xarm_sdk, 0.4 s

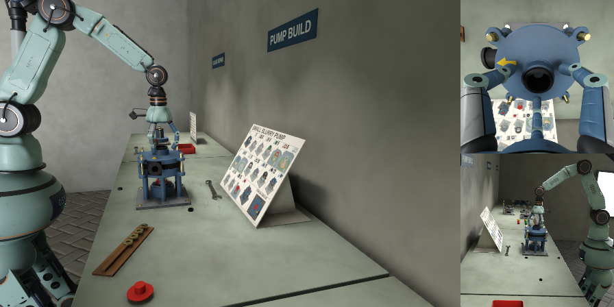R 450 -33 1052, 0 2 -100, 50 86 2, 79, tips 0 -47 147, 41 24 147, -41 23 147. Base. Camera 412 -1108 1258, 27 94 -22, 96 -27 1
arm.set_servo_cartesian([450.4, -33.2, 1052.3, 179.0, -0.5, 149.7])
arm.set_gripper_position(470)
arm.move_thumb(0.0, -47.3, 146.7)
arm.move_index(41.4, 23.8, 146.9)
arm.move_middle(-40.6, 23.1, 147.0)
base.move(0.0, 0.0, 0.0)

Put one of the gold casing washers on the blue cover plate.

arm.set_servo_cartesian([449.7, -32.2, 1083.3, 179.0, -0.7, 149.7])
arm.set_gripper_position(468)
arm.move_thumb(0.0, -46.3, 146.7)
arm.move_index(40.6, 23.2, 146.9)
arm.move_middle(-40.6, 24.2, 147.0)
base.move(0.0, 0.2, 0.0)
